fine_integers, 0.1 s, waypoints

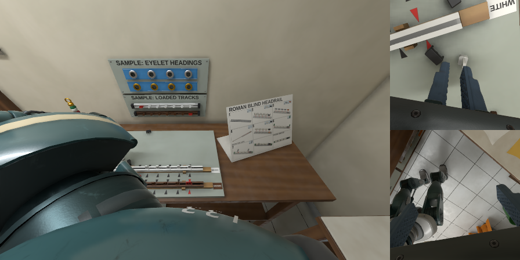R 267 -329 491, 0 0 -100, 0 -100 0, 110. L 152 595 90, 1 0 -100, -18 98 0, 17. Base. Head 40 43. Camera 93 53 617, 56 47 -68, 64 -77 0
26710,-32898,49134,31370,1,-20,11000,15217,59497,9015,-2845,31221,-20,1706,0,0,0,6970,7489

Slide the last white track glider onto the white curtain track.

26696,-32862,49184,31423,-11,-6,11000,15571,61098,7915,-3797,31119,-17,1707,-32,29,2,6954,7484
